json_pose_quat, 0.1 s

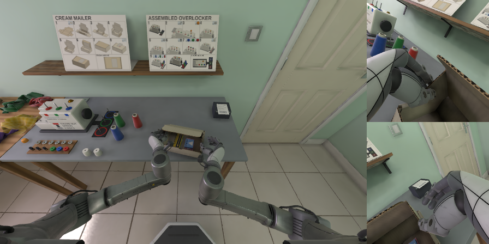R 519 -116 903, 82 36 -44, 46 -88 14, 28, tips 15 29 134, 25 73 135, 7 73 135, -11 73 131. L 602 108 878, 82 -36 -44, -46 -88 -14, 0, tips 17 -43 133, 25 -59 136, 7 -57 134, -11 -51 130. Base. Head 0 46. Camera 134 0 1449, 69 0 -72, 0 -100 0
{"right": {"position": [0.519, -0.116, 0.903], "rotation": [0.067, -0.815, -0.240, -0.523], "gripper": 0.028, "thumb": [0.015, 0.029, 0.134], "index": [0.025, 0.073, 0.135], "middle": [0.007, 0.073, 0.135], "ring": [-0.011, 0.073, 0.131]}, "left": {"position": [0.602, 0.108, 0.878], "rotation": [0.069, 0.815, -0.239, 0.524], "gripper": 0.000, "thumb": [0.017, -0.043, 0.133], "index": [0.025, -0.059, 0.136], "middle": [0.007, -0.057, 0.134], "ring": [-0.011, -0.051, 0.130]}, "base": [0.000, 0.000, 0.000], "head": [0.002, 0.801]}

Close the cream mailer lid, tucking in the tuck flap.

{"right": {"position": [0.509, -0.112, 0.910], "rotation": [0.033, -0.798, -0.284, -0.530], "thumb": [0.015, 0.028, 0.134], "middle": [0.007, 0.072, 0.135]}, "left": {"position": [0.602, 0.108, 0.877], "rotation": [0.068, 0.814, -0.240, 0.524], "thumb": [0.017, -0.055, 0.128], "index": [0.023, -0.051, 0.133], "middle": [0.007, -0.055, 0.133]}}
